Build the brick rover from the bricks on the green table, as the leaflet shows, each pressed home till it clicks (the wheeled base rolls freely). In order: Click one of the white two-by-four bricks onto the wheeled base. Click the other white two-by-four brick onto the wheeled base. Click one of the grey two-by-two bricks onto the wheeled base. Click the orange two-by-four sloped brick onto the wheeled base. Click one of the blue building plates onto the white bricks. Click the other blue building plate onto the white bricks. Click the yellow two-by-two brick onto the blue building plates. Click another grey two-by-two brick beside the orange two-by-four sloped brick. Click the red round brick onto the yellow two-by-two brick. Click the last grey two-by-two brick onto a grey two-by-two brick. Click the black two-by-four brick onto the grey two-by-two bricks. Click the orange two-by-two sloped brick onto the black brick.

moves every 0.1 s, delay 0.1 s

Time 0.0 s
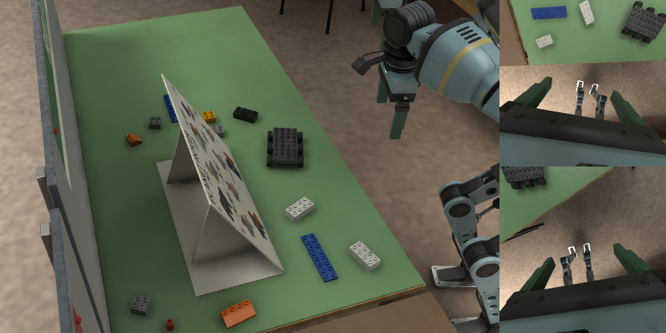C543 R580685561499600500496500600110e609647631 L570686476500600500495500600110e619645419

hold
L499503495500499500500
L497509488500497500500
L495517477500494500500
L493524466500490500500
L491529459500488500500
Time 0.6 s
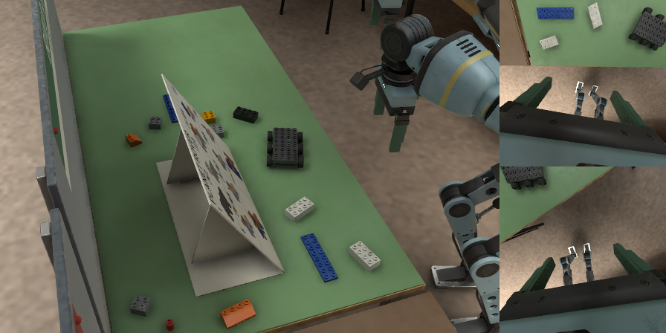C543 R580685561499600500496500600110e609647631 L568692467500600499486501599110e621650413

L491531457500488500500e513516479
L491533457500488500500
L491534459500488501500
L491538462500488501500
L492541467500488500500
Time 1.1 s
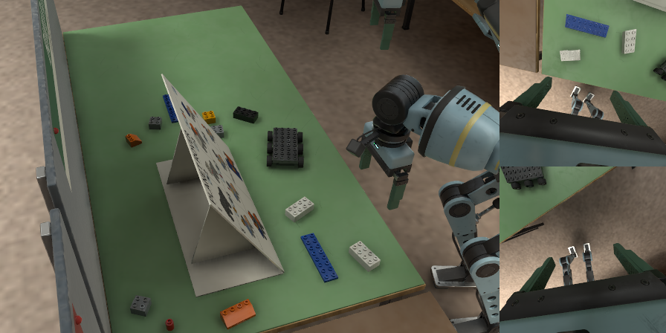C543 R580685561499600500496500600110e609647631 L563711444500600500464500593110e627660403

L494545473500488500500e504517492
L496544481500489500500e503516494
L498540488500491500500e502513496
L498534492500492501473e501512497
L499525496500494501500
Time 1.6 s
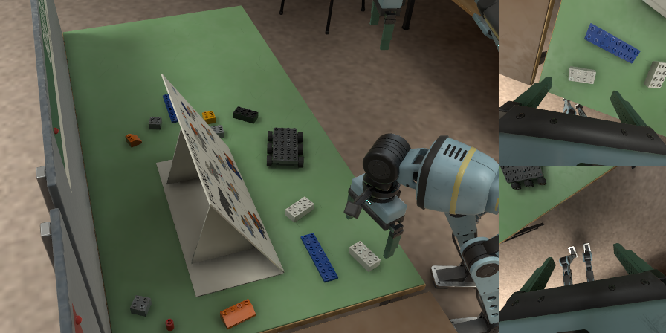C543 R580685561499600500496500600110e609647631 L561734435500600500446500584109e628668400

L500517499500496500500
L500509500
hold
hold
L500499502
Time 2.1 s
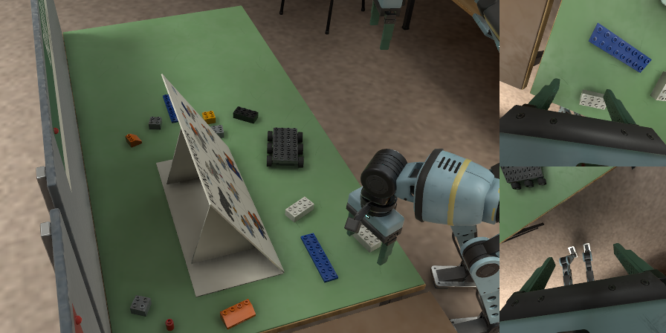C543 R580685561499600500496500600110e609647631 L561739434500600500443500582083e628671400

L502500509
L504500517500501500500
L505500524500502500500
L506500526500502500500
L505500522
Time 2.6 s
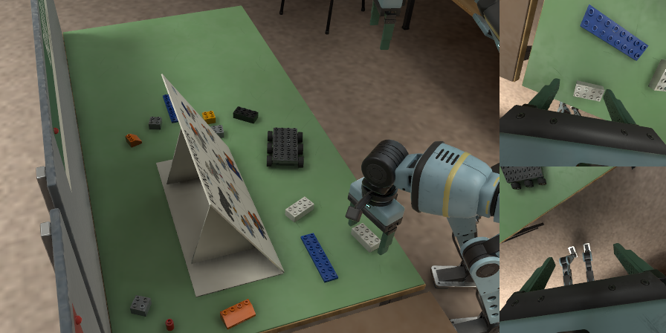C543 R580685561499600500496500600110e609647631 L563739445500600500445500584083e626670402

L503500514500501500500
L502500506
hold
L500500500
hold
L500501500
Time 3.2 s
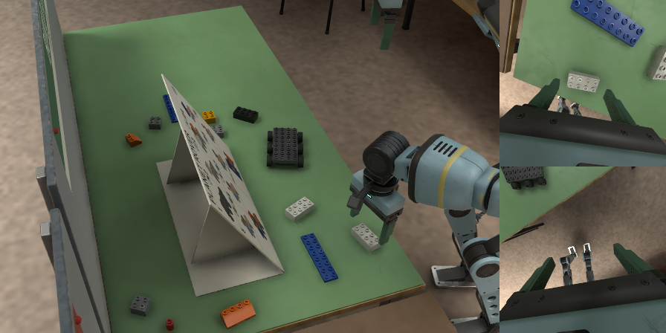C543 R580685561499600500496500600110e609647631 L564739447500600500446500584083e625670403

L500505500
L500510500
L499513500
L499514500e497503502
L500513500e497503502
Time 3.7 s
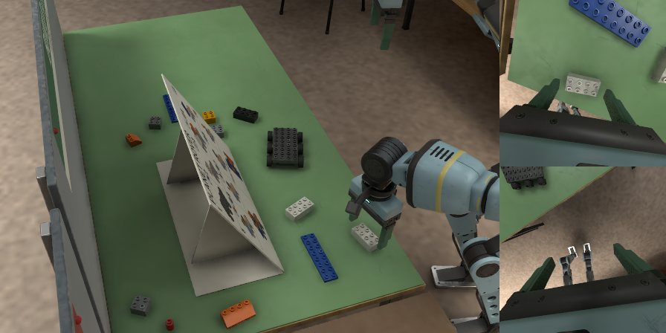C543 R580685561499600500496500600110e609647631 L564744447500600500446500584083e624672403

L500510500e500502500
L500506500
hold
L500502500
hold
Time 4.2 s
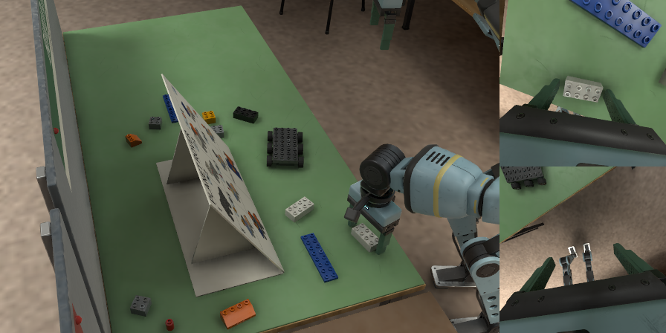C543 R580685561499600500496500600110e609647631 L564747447500600500446500584083e623673403

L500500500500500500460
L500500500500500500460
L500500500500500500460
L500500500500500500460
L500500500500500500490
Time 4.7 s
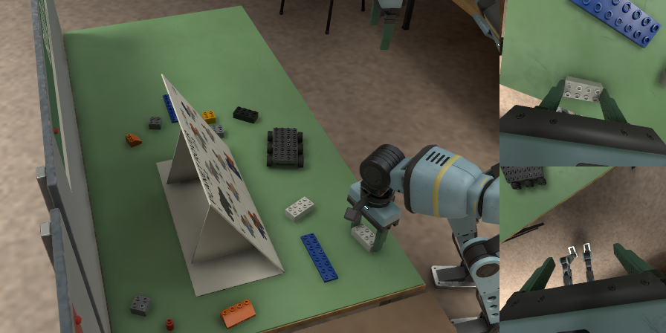C543 R580685561499600500496500600110e609647631 L564747447500600500446500584063e623673403

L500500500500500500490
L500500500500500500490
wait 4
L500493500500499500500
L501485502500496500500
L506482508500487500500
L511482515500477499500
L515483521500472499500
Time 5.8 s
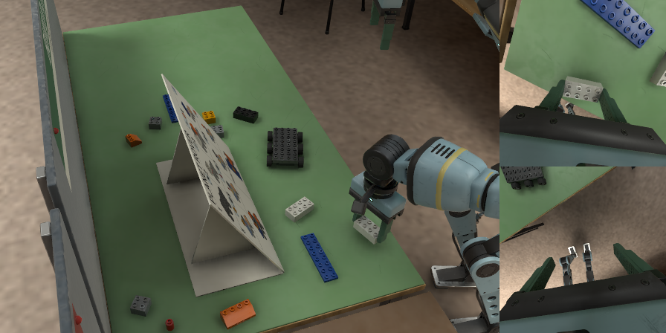C543 R580685561499600500496500600110e609647631 L566740451500600500430500572063e624670403

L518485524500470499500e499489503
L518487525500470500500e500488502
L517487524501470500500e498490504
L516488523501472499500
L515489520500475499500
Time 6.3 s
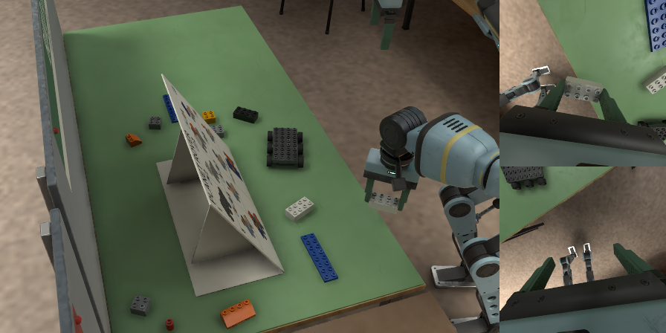C543 R580685561499600500496500600110e609647631 L576732464500600500403500524063e623665405

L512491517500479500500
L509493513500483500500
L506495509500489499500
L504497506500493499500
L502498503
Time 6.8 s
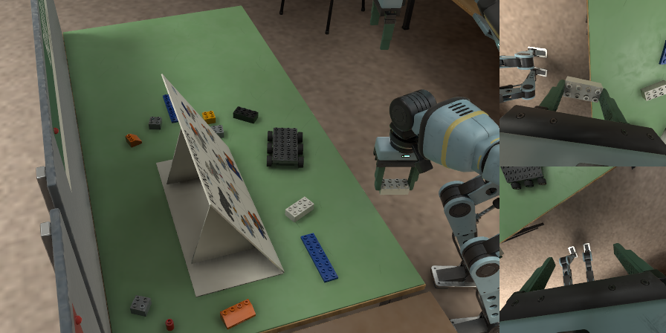C543 R580685561499600500496500600110e609647631 L580729470500600500400500497063e622662407

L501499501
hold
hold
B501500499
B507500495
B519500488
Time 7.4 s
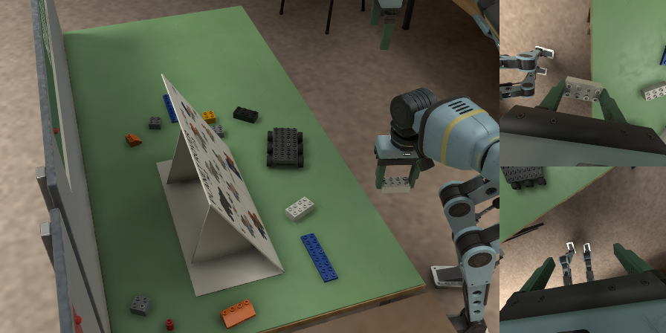C543 R580685562499600500497500600110e608647632 L578728471500600500400500497063e620662408

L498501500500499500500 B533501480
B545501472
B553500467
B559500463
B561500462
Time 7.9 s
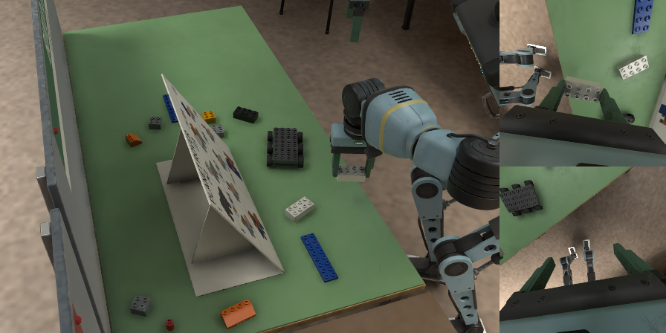C543 R559685573499600500507500600110e595647640 L549729483500600500400500506063e583662416

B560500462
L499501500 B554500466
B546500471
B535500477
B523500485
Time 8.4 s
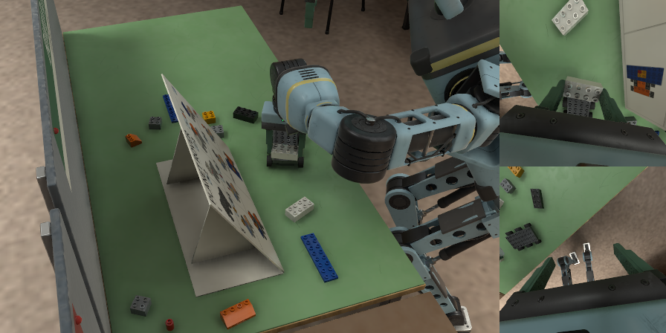C543 R537685590499600500519500598110e582647651 L516729502501600500402501519063e542662430

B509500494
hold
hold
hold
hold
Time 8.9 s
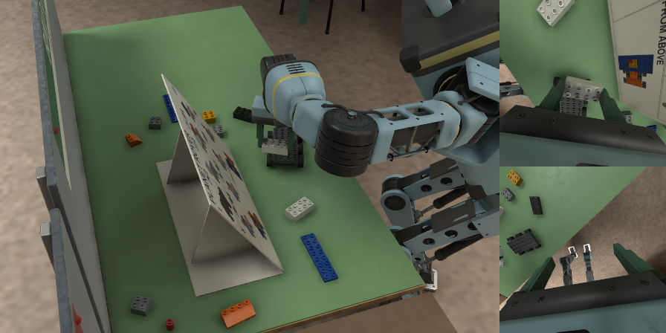C543 R536685591499600500520500598110e581647652 L514729503500600500402500520063e539662432

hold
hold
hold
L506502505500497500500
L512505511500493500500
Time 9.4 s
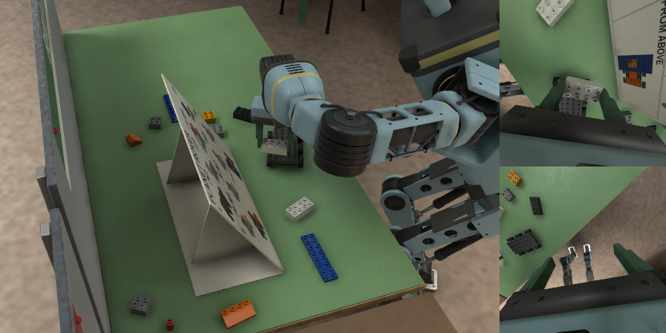C543 R536685591499600500520500598110e581647652 L515729504500600500402500518063e538662432

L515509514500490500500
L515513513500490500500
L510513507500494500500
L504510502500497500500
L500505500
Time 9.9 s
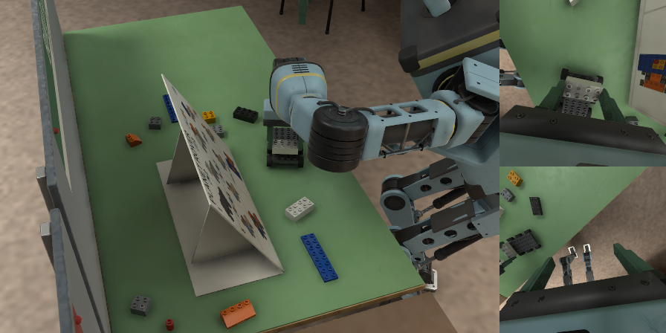C543 R536685591499600500520500598110e581647652 L521735509500600500400500504063e536664436

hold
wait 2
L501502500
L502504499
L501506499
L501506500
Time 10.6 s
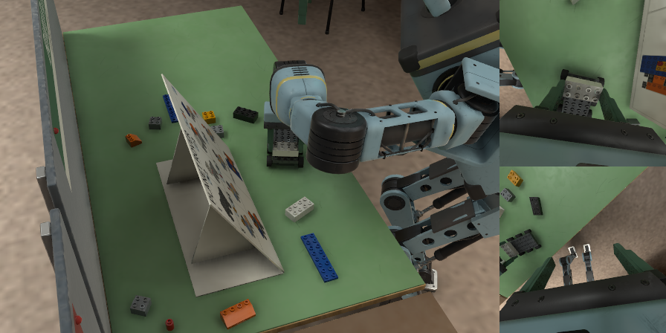C543 R536685591499600500520500598110e581647652 L521737509500600500400500504063e536665436

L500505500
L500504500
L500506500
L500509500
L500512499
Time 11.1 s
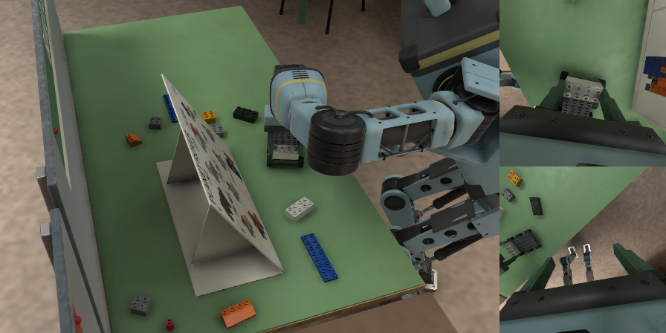C543 R536685591499600500520500598110e581647653 L521738509499600500400499504063e536666436

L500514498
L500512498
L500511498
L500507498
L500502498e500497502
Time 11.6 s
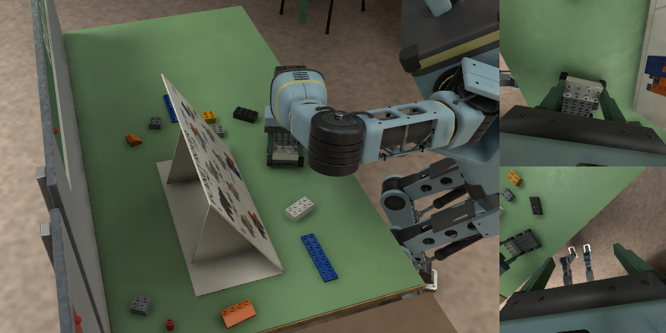C543 R536685591499600500520500598110e581647653 L521739509499600500400499504063e535666436

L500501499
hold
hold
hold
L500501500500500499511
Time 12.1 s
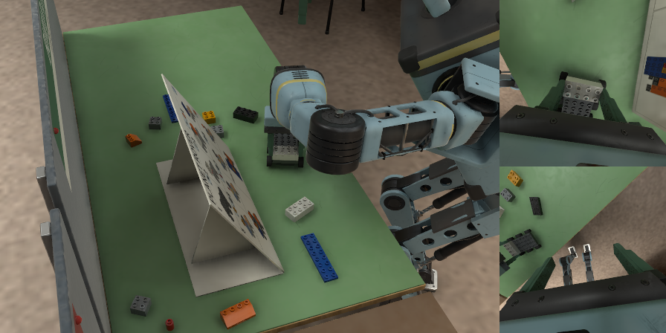C543 R536685591499600500520500598110e581647652 L521739509499600500400499504063e536665436

hold
hold
hold
hold
hold
L500492500
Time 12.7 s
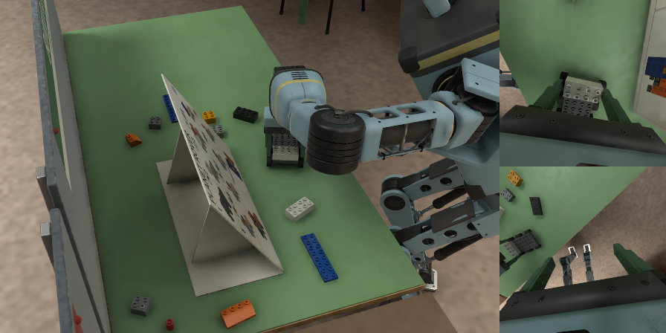C543 R536685591499600500520500598110e581647652 L521739509500600500400500504074e535665436

L500485497500498500500
L503483485500492500500
L505486472500485500500
L507492460500480500500
L508499454500477500509e531505459
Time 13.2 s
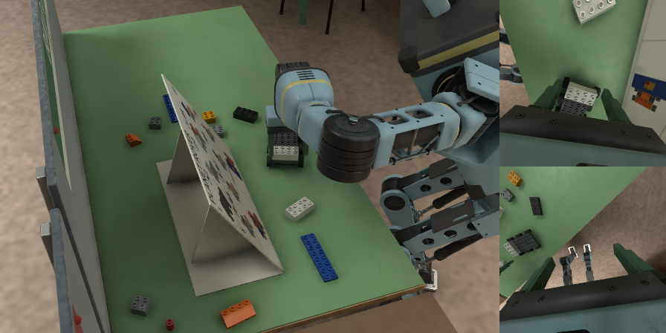C543 R536685591499600500520500598110e581647652 L523732498500600500401500484074e543664425

L508502452500477500500e535506460
L508502453500477499500
L508504457500479499500
L506508464500482500500
L504513473499485500500
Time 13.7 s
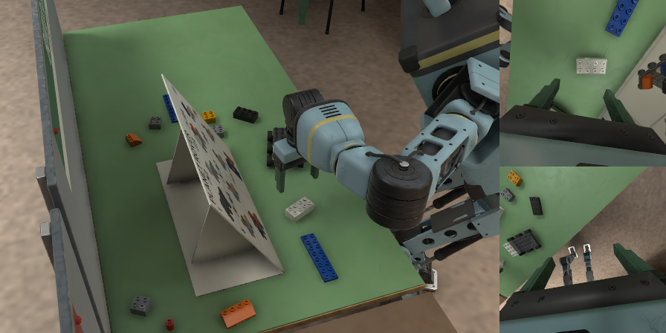C543 R536685591499600500520500598110e581647653 L527735472500600501418500443083e562670405

L503515483499488500500
L502514491500492500500
L500510497500495500500
L500505499
L500502500
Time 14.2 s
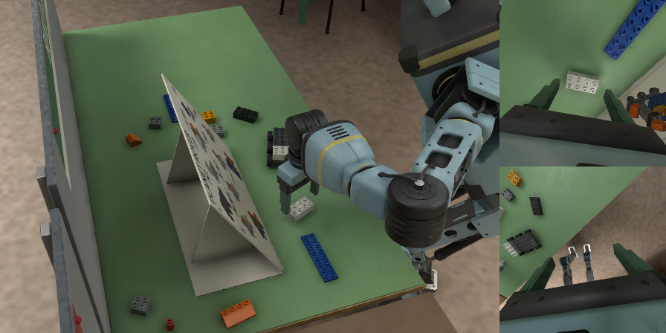C543 R536685591499600500520500598110e581647653 L528740468500600500425500434083e566673403

hold
hold
L500503500
L501508500500499500500
L501511500
L501511501
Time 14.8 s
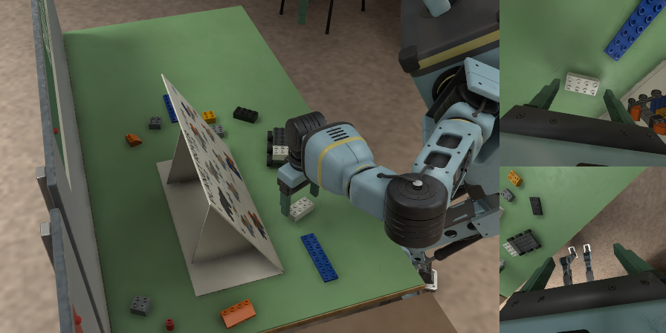C543 R536685591499600500520500598110e581647652 L528743468500600500425500434083e565674403

L500510500
L500508500
hold
L500502500
L500501500500500500460
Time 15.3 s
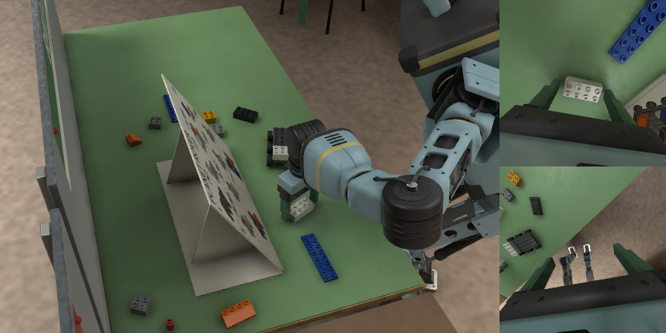C543 R536685591499600500520500598110e581647652 L528747469500600500425500434083e565675403

L500500500500500500460
L500500500500500500460
L500500500500500500460
L500500500500500500490
L500500500500500500490
L500500500500500500490
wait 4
L500492500500501500500
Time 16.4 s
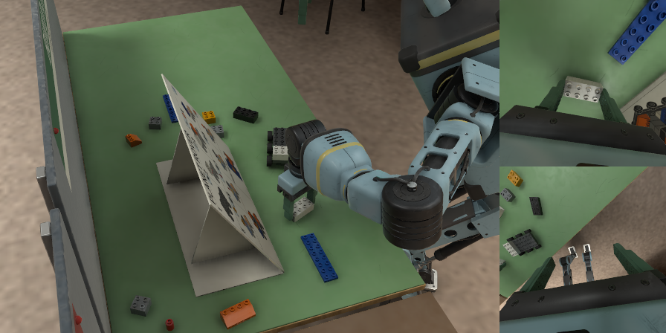C543 R536685591499600500520500598110e581647652 L528747469500600500425500434063e565675403

L500482502500503500500
Re500500500 L498472513500509500500e491486507
L496467526500515500500
L494473538499518500500
L493482546499519499500
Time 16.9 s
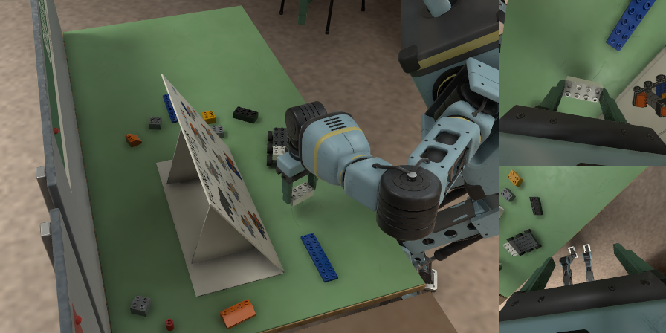C543 R536685591499600500520500598110e581647652 L527734476500600500415500447063e557668409

L493486551500520499500e461480540
L493488552501520500500e466482540
L493489551501519501500e469487543
L493491550501519500500e472489545
L493499545500518500500
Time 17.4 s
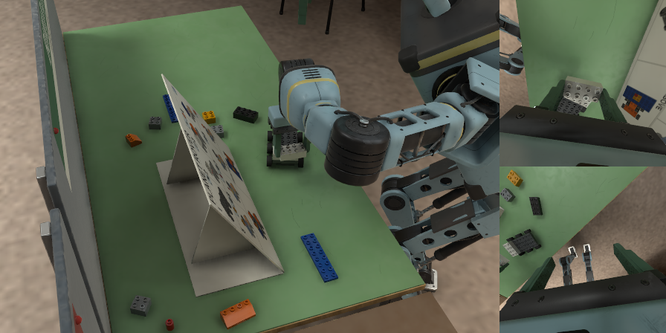C543 R536685591499600500520500598110e581647652 L523727504500600500402500482063e539659433

L495508538500516500500
L497516523501511500500
L499520509501506501500
L499518501501503501500
L500512500
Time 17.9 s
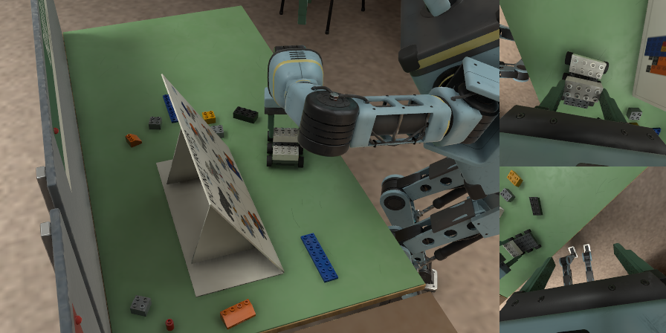C543 R536685591499600500520500598110e581647652 L522734518500600500400500504063e532663444

L500506500
hold
hold
hold
L500501498
L500502497
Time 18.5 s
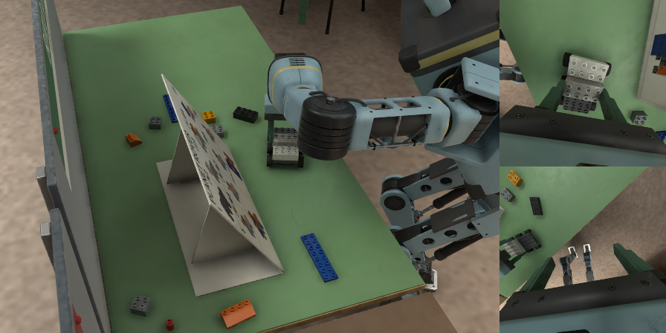C543 R536685591499600500520500598110e581647653 L521736518500600500400500504063e532664444

L500503497
L500503499
L500503500
L500504500
L500506500
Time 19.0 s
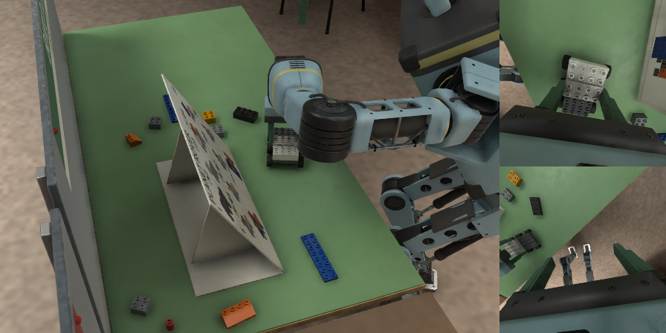C543 R536685591499600500520500598110e581647653 L521738517500600500400500504063e532665443

L500508500
L500511499
L500513499
L500512499
L500511499
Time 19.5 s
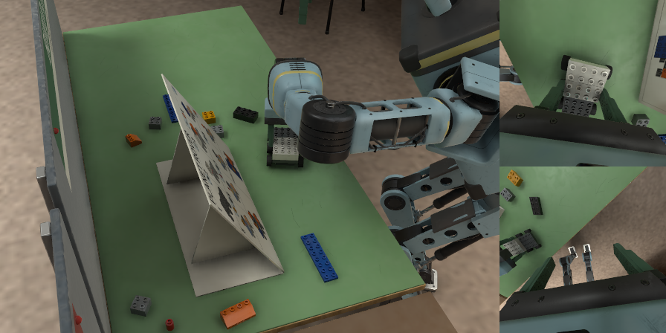C543 R536685591499600500520500598110e581647653 L521739517500600500400500504063e532666444

L500506498
L500501498e501496499
L500500499
hold
hold
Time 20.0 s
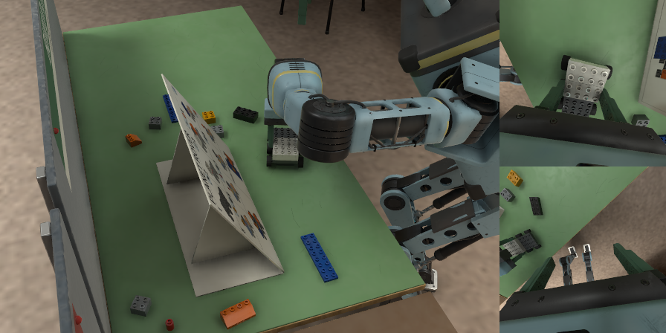C543 R536685591499600500520500598110e581647653 L521739517500600500400500504063e532665443

hold
hold
L500500500499501500511
hold
L500500500500500500500
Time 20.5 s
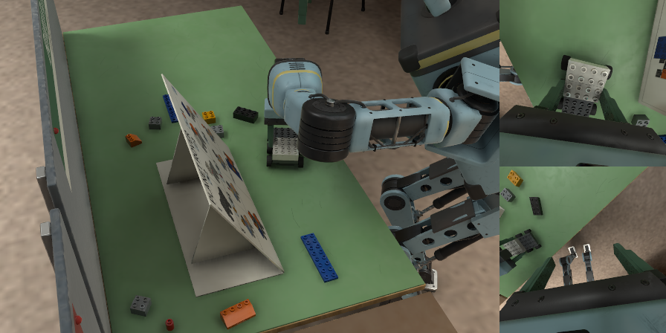C543 R536685591499600500520500598110e581647653 L521739517500600500400500505074e532665444

hold
hold
hold
L500490500
L498481501
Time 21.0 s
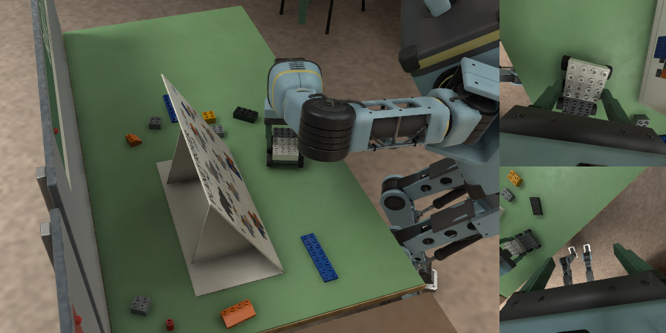C543 R536685591499600500520500598110e581647653 L521737517500600500400500505074e532664443

L486476507500497500500
L472477514500495500477
L460491520500494500500
L453506523500494500500e488505534
L451515523500494500500
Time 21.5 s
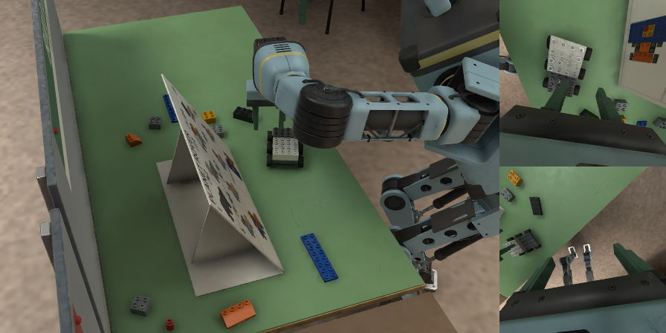C543 R536685591499600500520500598110e581647652 L505731525501600500400501496051e529662454

L451516523500493501500
L454515522500494501500
L457514521500494501500
L464512518500495501500
L471510514500497502500
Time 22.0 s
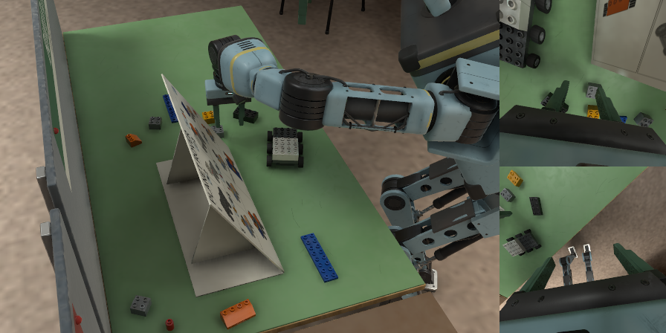C543 R536685591499600500520500598110e581647652 L481739538501600500401501484051e525671475

L480507509500498502500
L487505506500498501500
hold
L498501501
hold
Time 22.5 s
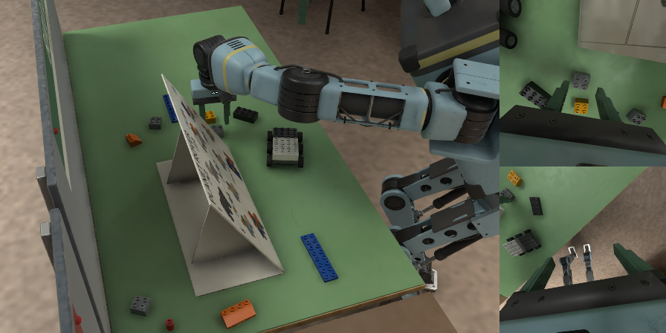C543 R536685591499600500520500598110e581647652 L476740540500600500402500482051e526674483

hold
L501502499
L502503498
L503506498
L503509498
L502511498
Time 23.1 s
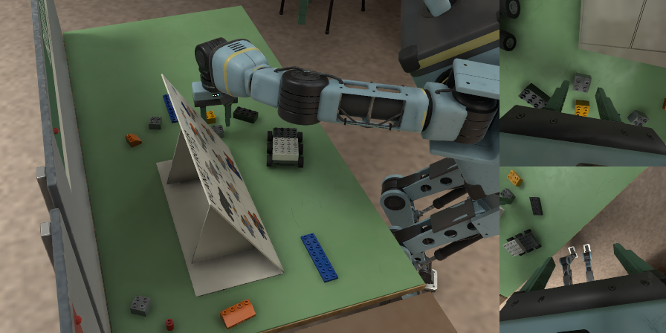C543 R536685591499600500520500598110e581647653 L477743539500600500402500482051e525675481

L500512499
L500509500
L500506500
L500503500
L500502500
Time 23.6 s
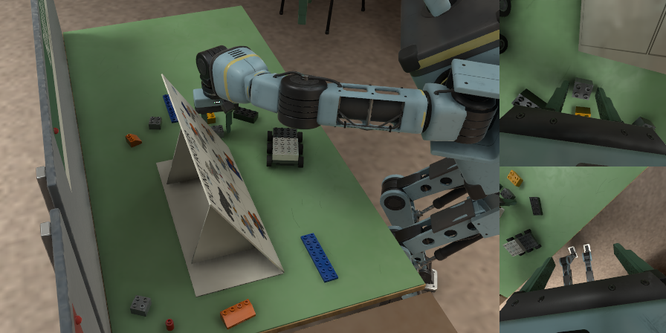C543 R536685591499600500520500598110e581647653 L477747539500600500402500482051e525677481

hold
L500500500500500500460
L500500500500500500460
L500500500500500500460
L500500500500500500469
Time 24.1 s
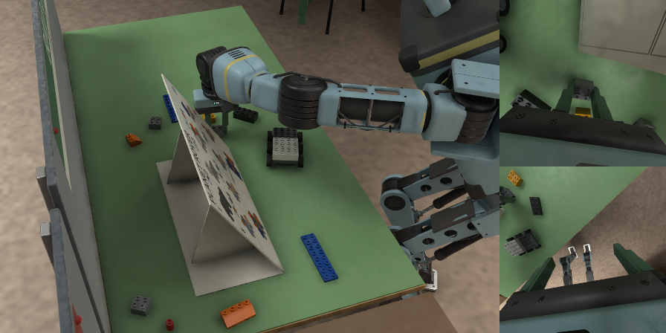C543 R536685591499600500520500598110e581647653 L477747539500600500402500482031e525677481

hold
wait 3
L501492500
L505483499500501500500
L520480494500503500500e501480478
L537482489500505500500
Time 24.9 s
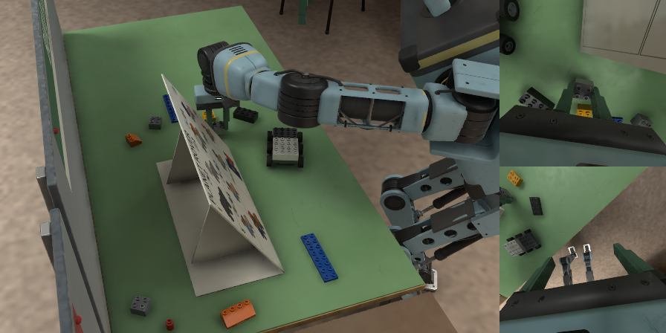C543 R536685591499600500520500598110e581647653 L483741537499600500401499485031e525673477

L546484486500506499500
L550485486500507499500
L552486486500507499500
L552486486500507499500e508485472
L548488486500506499500e508487476
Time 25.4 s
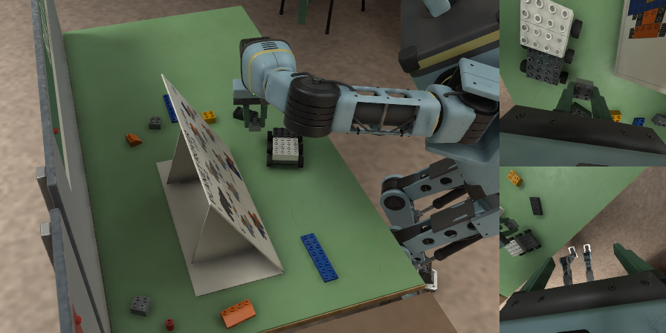C543 R536685591499600500520500598110e581647653 L510732529499600500400499498031e528663458

L543490487500506499500e507490482
L531500491500505499500e504497489
L518512495e501503495
L508515498500501499500e499506500
L502511500
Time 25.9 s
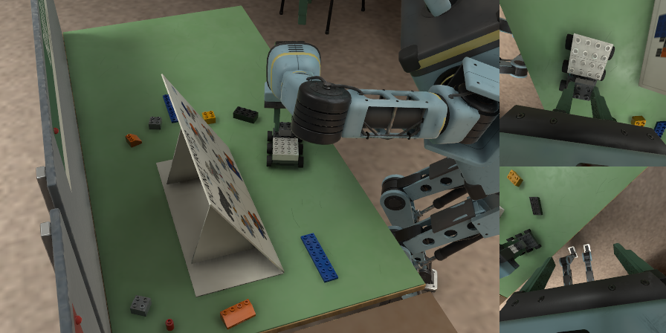C543 R536685591499600500520500598110e581647653 L522735526500600500400500504031e530662451

L500506500
hold
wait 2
L500501499
L500502498500501500500
L500503498
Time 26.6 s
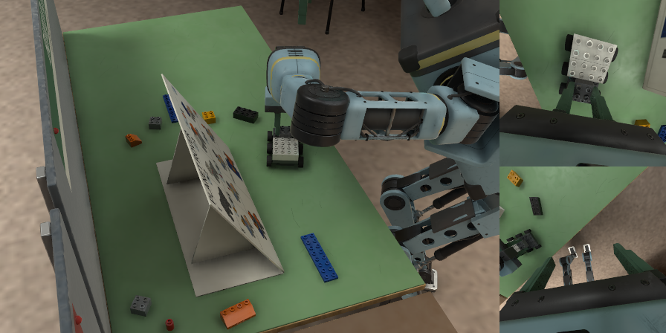C543 R536685591499600500520500598110e581647652 L522737525500600500400500504031e530663451

L500503499
L500504500
L500504500
L500505500
L500508500
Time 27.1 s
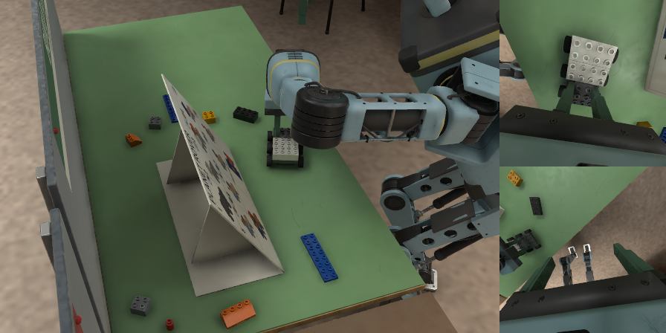C543 R536685591499600500520500598110e581647652 L522738525500600501400500505031e530664451

L500510500
L500511499
hold
L500510498
L500506498
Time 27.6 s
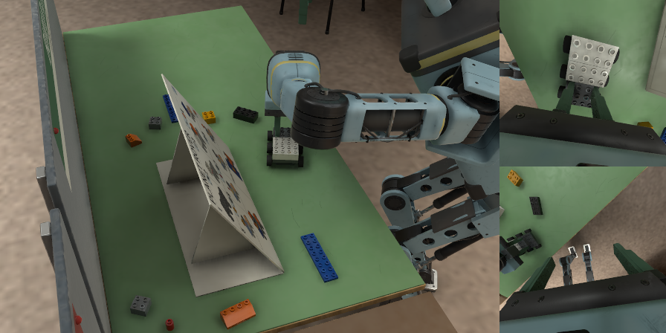C543 R536685591499600500520500598110e581647652 L522739525499600501400499505031e530664451

L500501498
hold
L500500500
hold
hold
